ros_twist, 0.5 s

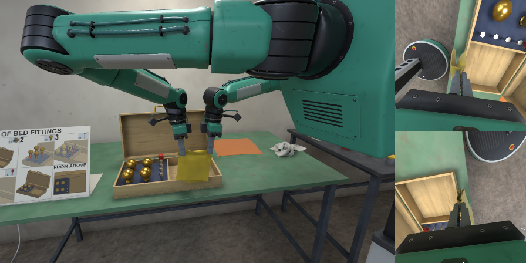R 437 197 187, 6 9 -99, -97 23 -4, 4. L 462 302 190, 0 -10 -99, 98 -22 2, 3. Base. Camera -208 524 494, 88 -37 -30, -40 -92 -2

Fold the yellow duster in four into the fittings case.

right_twist: {linear: {x: 0.050, y: -0.014, z: -0.071}, angular: {x: 0.01, y: 0.05, z: 0.00}}
right_gripper: {position: 0.001}
left_twist: {linear: {x: 0.051, y: -0.013, z: -0.068}, angular: {x: 0.01, y: 0.04, z: -0.01}}
left_gripper: {position: 0.005}
cmd_vel: {linear: {x: 0.000, y: 0.000}, angular: {z: 0.000}}
